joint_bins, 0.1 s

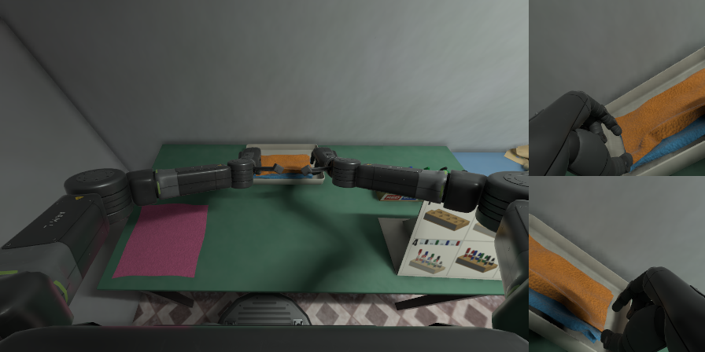R joints 68 44 -100 93 10 -43 91, 569 -184 92, 28 9 -96, 96 5 28, 14, tips 15 26 124, 15 67 125, 7 43 74, -10 40 66, -22 39 59. L joints 63 22 -93 86 8 -57 94, 569 21 93, 28 -15 -95, -96 0 -29, 14, tips 15 -26 124, 16 -67 126, 7 -43 74, -10 -40 66, -22 -39 60. Torso joints 393. Base. Head 0 52. Camera 68 -1 678, 61 0 -79, 0 -100 0

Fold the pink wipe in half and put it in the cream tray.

128 127 128 128 128 127 128 38 128 128 128 128 128 128 128 128 128 128 128 128 128 128 128 128 129 128 128 128 129 128 36 128 128 128 128 128 128 128 128 128 128 128 128 128 128 128 128 129 132 128 128 128
